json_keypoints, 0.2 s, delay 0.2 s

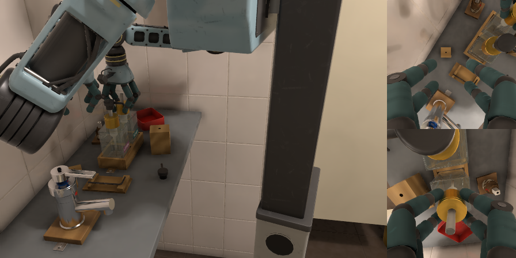R 424 -139 967, -1 1 -100, 100 7 -1, 21, tips 19 -18 131, 19 19 131, -19 19 131, -19 -18 131. L 427 41 1048, 30 -16 -94, -68 -73 -9, 39, tips 19 28 131, 19 -28 131, -19 -28 131, -19 28 131. Base. Camera -150 623 1376, 36 -81 -47, -92 -39 -2
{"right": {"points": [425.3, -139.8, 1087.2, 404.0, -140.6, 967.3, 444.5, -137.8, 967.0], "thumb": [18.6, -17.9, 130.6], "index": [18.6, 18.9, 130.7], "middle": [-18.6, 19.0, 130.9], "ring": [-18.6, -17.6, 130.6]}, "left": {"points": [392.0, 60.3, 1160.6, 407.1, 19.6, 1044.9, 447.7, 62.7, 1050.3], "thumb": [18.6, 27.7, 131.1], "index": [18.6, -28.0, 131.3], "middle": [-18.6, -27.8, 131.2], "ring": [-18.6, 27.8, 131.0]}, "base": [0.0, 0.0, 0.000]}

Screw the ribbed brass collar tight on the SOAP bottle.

{"right": {"points": [424.4, -139.0, 1087.1, 417.2, -130.5, 967.1, 431.2, -147.3, 967.1], "thumb": [18.6, -5.6, 125.7], "index": [18.6, -1.6, 121.8], "middle": [-18.6, -1.1, 121.9], "ring": [-18.6, 2.8, 121.3]}, "left": {"points": [391.7, 60.3, 1160.7, 406.7, 19.5, 1045.0, 447.6, 62.8, 1050.4], "thumb": [18.6, 27.8, 131.1], "index": [18.6, -28.2, 131.2], "middle": [-18.6, -28.1, 131.4], "ring": [-18.6, 28.0, 131.0]}, "base": [-0.1, 0.0, 0.000]}
